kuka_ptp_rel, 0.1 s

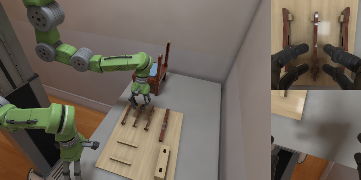R joints -7 -35 89 56 126 141 -161, 441 -149 128, 0 1 -100, 39 -92 -1, 126, tips 18 -74 147, 18 74 147, -18 74 147, -18 -74 147. L joints 13 -14 78 37 58 -128 41, 510 247 89, 2 -21 -98, -99 -11 0, 22, tips 18 19 147, 18 -19 147, -18 -19 146, -18 19 147. Torso joints 733. Base. Camera 752 -340 735, -32 70 -64, 91 41 0

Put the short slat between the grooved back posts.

R: PTP_REL {A1 -0.01, A2 0.24, A3 -0.09, A4 -0.20, A5 0.00, A6 -0.01, A7 0.01}
L: PTP_REL {A1 -0.04, A2 0.44, A3 -0.86, A4 -0.04, A5 -0.44, A6 0.67, A7 -0.47}
L: GRIP(21.5)
SET_base({forward -0.5, left -0.3, turn_left -0.01})
